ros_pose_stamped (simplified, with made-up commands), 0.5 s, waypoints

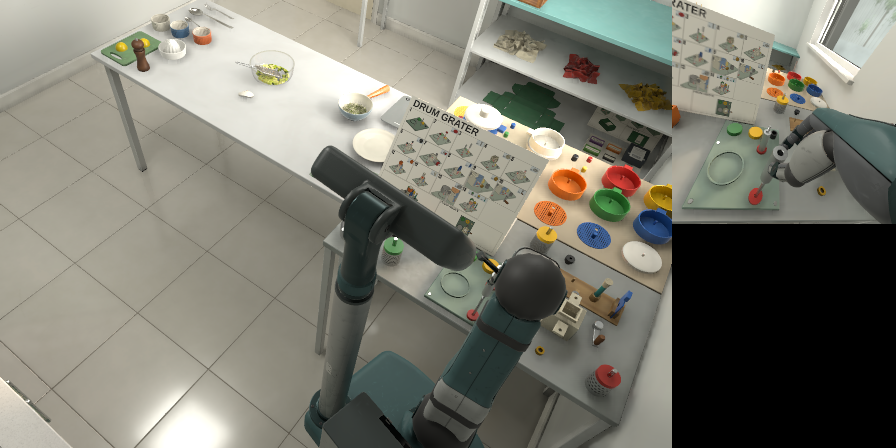R 506 173 1068, 4 35 -94, 99 -14 -1, 7, tips 16 31 124, 16 63 124, 6 45 63. Base. Camera -336 -53 2150, 45 44 -78, 77 -64 7
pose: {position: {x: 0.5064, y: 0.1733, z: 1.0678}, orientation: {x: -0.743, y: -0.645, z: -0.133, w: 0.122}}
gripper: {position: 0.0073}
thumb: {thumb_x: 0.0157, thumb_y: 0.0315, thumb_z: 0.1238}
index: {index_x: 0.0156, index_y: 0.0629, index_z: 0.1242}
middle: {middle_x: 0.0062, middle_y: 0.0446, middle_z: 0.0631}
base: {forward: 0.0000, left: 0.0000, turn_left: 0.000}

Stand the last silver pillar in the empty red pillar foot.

pose: {position: {x: 0.5055, y: 0.1736, z: 0.9964}, orientation: {x: -0.742, y: -0.646, z: -0.132, w: 0.123}}
gripper: {position: 0.0000}
thumb: {thumb_x: 0.0152, thumb_y: 0.0361, thumb_z: 0.1224}
index: {index_x: 0.0162, index_y: 0.0581, index_z: 0.1230}
